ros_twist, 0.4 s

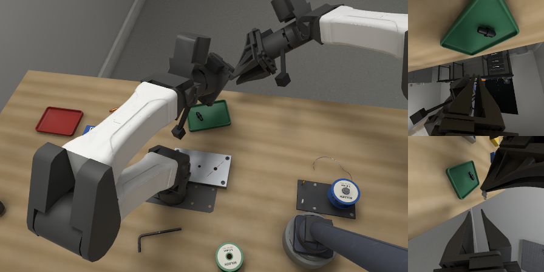R 353 194 73, -22 83 -52, -9 51 85, 22. L 303 243 74, 72 -29 -63, 52 83 21, 7. Camera -165 126 662, 49 17 -85, 20 -98 -8

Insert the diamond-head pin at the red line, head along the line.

right_twist: {linear: {x: -0.009, y: 0.013, z: 0.001}, angular: {x: 0.06, y: -0.06, z: 0.03}}
right_gripper: {position: 0.022}
left_twist: {linear: {x: 0.000, y: 0.000, z: 0.000}, angular: {x: 0.00, y: 0.00, z: 0.00}}
left_gripper: {position: 0.000}
